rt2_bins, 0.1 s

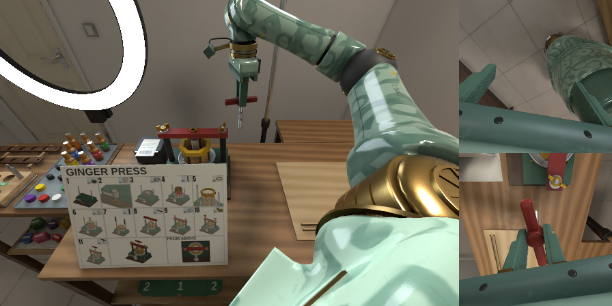R 453 -450 1174, -1 0 -100, 86 -51 -1, 23. L 154 336 782, -1 0 -100, 0 -100 0, 110. Base. Head -45 41. Camera 111 -60 1424, 53 -53 -66, -71 -71 0

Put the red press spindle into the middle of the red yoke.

0 144 137 129 128 127 141 254 128 128 128 128 128 128 0 128 128 128 128 128
